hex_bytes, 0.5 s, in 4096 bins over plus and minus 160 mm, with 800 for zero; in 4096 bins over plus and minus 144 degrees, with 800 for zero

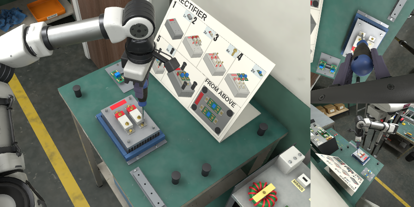R -35 664 548, -1 100 0, -30 0 -95, 33. Base. Camera 906, 0 80 60, 100 0 0

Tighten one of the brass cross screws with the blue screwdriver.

7E57E9808804803490C81800800800
